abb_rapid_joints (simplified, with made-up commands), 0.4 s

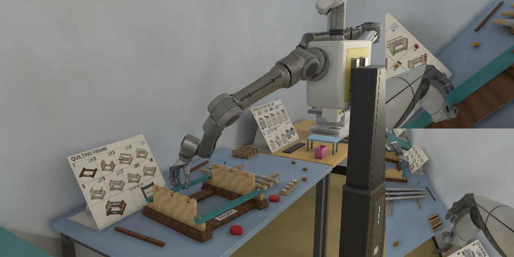R joints 63 106 -58 121 113 -49 -11, 533 -426 533, -1 0 -100, 77 64 -1, 31, tips 15 27 134, 25 74 136, 6 74 136, -11 74 131. L joints 24 66 -67 90 31 -31 58, 553 476 81, -14 3 -99, -99 2 14, 39, tips 14 -21 134, 25 -75 135, 7 -76 135, -11 -75 132. Torso joints 933. Base. Camera -686 1620 739, 69 -69 -22, -71 -71 -3
T_ROB_R: MoveAbsJ [63.2,106.0,-58.3,120.8,113.1,-49.0,-10.8], v10, fine, tool0;
T_ROB_R: g_MoveTo 30.5;
T_ROB_R: Set_thumb [14.7,27.4,134.4];
T_ROB_R: Set_index [25.4,74.0,135.6];
T_ROB_R: Set_middle [6.0,74.2,135.9];
T_ROB_R: Set_ring [-11.5,74.3,131.4];
T_ROB_L: MoveAbsJ [24.3,66.4,-66.9,89.9,30.7,-30.8,57.9], v10, fine, tool0;
T_ROB_L: g_MoveTo 38.6;
T_ROB_L: Set_thumb [13.7,-20.7,133.6];
T_ROB_L: Set_index [25.2,-75.4,134.8];
T_ROB_L: Set_middle [6.6,-75.6,134.9];
T_ROB_L: Set_ring [-11.4,-74.7,131.8];
Set_torso [933.1];
Set_base [0.0,0.0,0.0];

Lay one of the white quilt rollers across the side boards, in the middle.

T_ROB_R: g_MoveTo 30.6;
T_ROB_R: Set_thumb [14.8,26.8,134.4];
T_ROB_R: Set_index [25.3,74.3,135.8];
T_ROB_R: Set_middle [6.0,73.7,135.9];
T_ROB_L: MoveAbsJ [25.7,68.7,-67.1,93.4,32.4,-32.5,57.3], v60, fine, tool0;
T_ROB_L: g_MoveTo 37.6;
T_ROB_L: Set_thumb [13.7,-23.3,133.7];
T_ROB_L: Set_index [24.7,-77.3,135.1];
T_ROB_L: Set_middle [6.6,-77.4,134.9];
T_ROB_L: Set_ring [-11.4,-78.7,131.8];
Set_base [-0.2,0.1,0.0];
